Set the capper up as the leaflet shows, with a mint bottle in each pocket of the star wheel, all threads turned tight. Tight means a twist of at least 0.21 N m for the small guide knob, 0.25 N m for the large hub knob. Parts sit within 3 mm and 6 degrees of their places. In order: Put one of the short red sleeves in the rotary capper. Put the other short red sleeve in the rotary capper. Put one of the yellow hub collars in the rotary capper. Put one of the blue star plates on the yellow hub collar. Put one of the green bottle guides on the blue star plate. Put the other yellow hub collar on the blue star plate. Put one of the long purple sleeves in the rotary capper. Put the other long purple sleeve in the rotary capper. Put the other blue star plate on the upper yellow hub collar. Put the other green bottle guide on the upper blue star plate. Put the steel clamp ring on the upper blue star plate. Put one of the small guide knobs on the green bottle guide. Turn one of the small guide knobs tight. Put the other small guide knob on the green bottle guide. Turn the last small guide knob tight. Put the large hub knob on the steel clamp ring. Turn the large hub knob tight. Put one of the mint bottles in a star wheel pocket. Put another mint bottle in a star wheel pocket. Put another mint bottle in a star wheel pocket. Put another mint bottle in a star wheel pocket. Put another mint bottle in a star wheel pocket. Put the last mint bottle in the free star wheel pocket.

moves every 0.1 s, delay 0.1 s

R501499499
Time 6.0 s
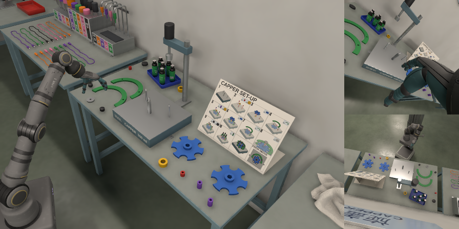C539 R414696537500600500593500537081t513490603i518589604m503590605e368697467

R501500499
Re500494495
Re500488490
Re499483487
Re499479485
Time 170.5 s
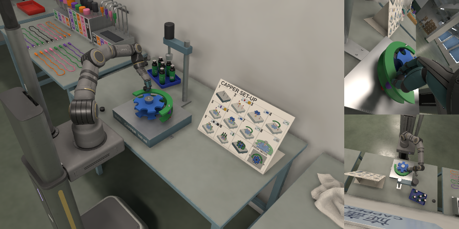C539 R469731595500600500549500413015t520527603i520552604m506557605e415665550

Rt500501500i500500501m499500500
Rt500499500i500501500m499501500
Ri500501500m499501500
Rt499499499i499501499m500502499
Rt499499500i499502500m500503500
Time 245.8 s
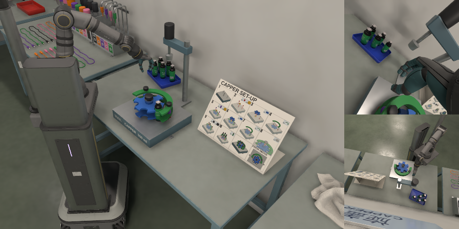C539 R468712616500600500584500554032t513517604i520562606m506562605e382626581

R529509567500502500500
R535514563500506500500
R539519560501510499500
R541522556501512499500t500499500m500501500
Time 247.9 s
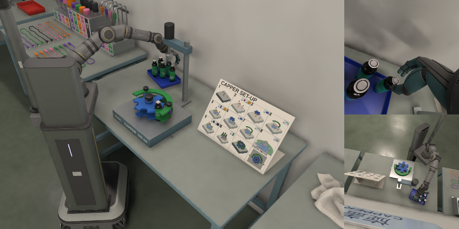C539 R504735670500600500597500523031t513518604i520561605m506561605e415665622

R500510500m500495500
Rt500504500i500494500m500495500
Rt500504500i500494500m500495500
Ri500494500m500495500
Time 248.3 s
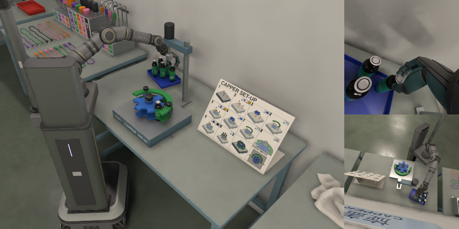C539 R504738670500600500597500523022t513521604i520555606m506556605e416667622

Rt500499500i500499500m500495500
Rt500504499i500497499m500499499
Rt500510497i499495498m500498498
Rt501516496i499493498m499496498
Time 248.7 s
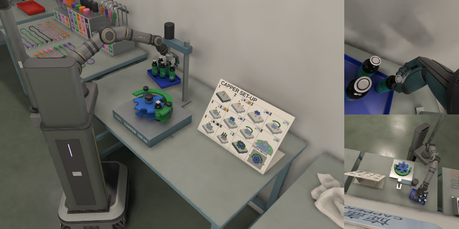C539 R504738670500600500597500523020t513521604i520553606m506554605e416667622

Rm499495498
Ri499493498m500494498
hold
R499500499
hold
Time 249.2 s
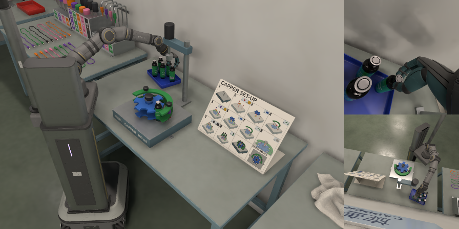C539 R504738670500600500597500523018t513523604i520553606m506554605e416667622

hold
hold
hold
R500490500
R500480500
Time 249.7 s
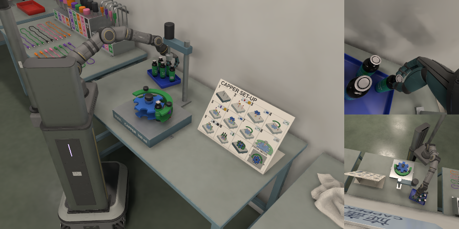C539 R504738670500600500597500523018t513523604i520553606m506554605e416667622

R500469500
R497463499
R491455494
R482449488500501500500
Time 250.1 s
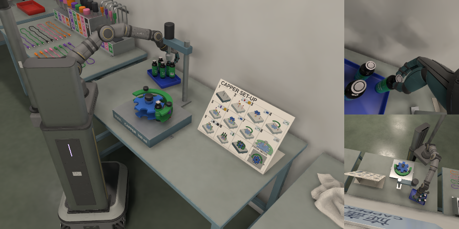C539 R504729669500600500597500523018t512523604i520553606m506554605e415664621

R471447479500502500500
R461451471500504500500t503513496i499492497
R455458464500506500500e456447472
R452464459500508501500
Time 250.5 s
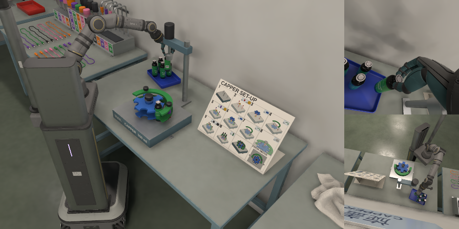C539 R497715664500600500598500522017t513523604i520553606m506554605e406649617

R452468455500510501500
R453472452499511501500
R455475449499514501500
R457478446499517501500
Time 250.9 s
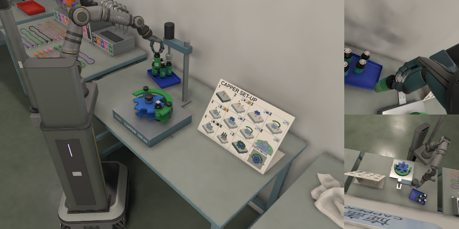C539 R480702648500600501599499510017t514523604i521553605m506554605e391634605

R461480444499520501500
R464481443499522500500
R470482444499524500500
R474484446499525500500
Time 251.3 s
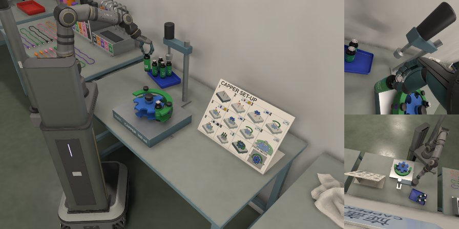C539 R467696629500600501599500488017t514523604i521553605m506554605e381627587

R479486448499525500500
R482487450499525500500
R485489452499525500500
R488490453499525500500
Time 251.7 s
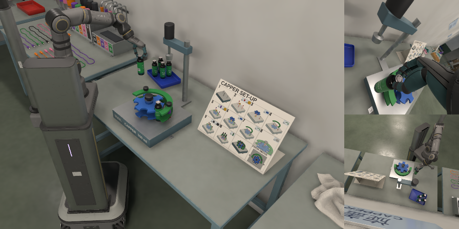C539 R460691612500600501592500462017t514523604i521553605m506554605e378627570

R490492455499525500500
R492493455499525501500
R494494456499525501500
R496496456499525500500
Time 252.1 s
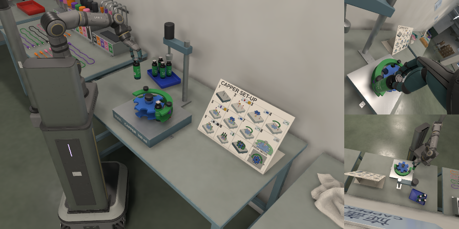C539 R457689597500600500578500438017t514523604i521553605m506554605e375628563

R499498455500524500500
R501500454500524500500
R505502452500524500500
R509506449499524500500
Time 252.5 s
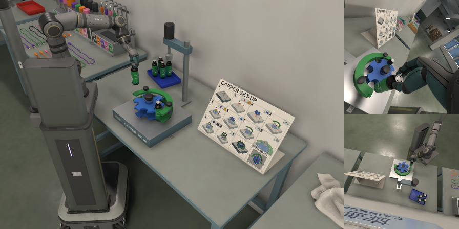C539 R456688581500600501558501419017t514523604i521553605m506554605e373628561

R515511445499524500500
R520517442499522500500
R524523442500519500500
R526527446499515500500
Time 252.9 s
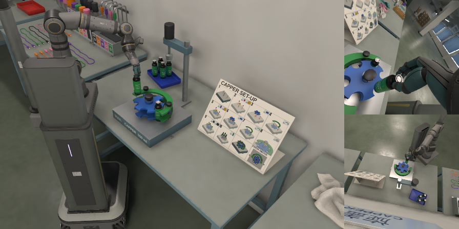C539 R461693563500600501535501406017t514523604i521553605m506554605e375627567

R524528457499510500500
R519527470499505499500
R512519484
hold
